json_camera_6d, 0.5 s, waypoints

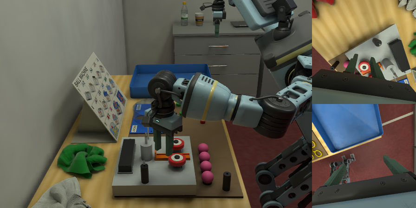R 336 -394 1838, 3 91 42, 16 -42 89, 110. L 23 136 1012, 2 91 42, -71 -28 65, 36. Base. Camera 728, -3 -90 -42
{"right": {"position": [0.336, -0.394, 1.838], "rotation": [-0.987, -0.040, 0.154, 0.157, -0.423, 0.892], "gripper": 0.110}, "left": {"position": [0.023, 0.136, 1.012], "rotation": [-0.706, 0.311, -0.636, -0.708, -0.284, 0.647], "gripper": 0.036}, "base": [0.000, 0.000, 0.000]}

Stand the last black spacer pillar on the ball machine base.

{"right": {"position": [0.336, -0.395, 1.838], "rotation": [-0.987, -0.041, 0.154, 0.157, -0.424, 0.892], "gripper": 0.110}, "left": {"position": [0.216, 0.184, 1.041], "rotation": [-0.744, 0.303, -0.595, -0.667, -0.299, 0.683], "gripper": 0.036}, "base": [0.000, 0.000, 0.000]}
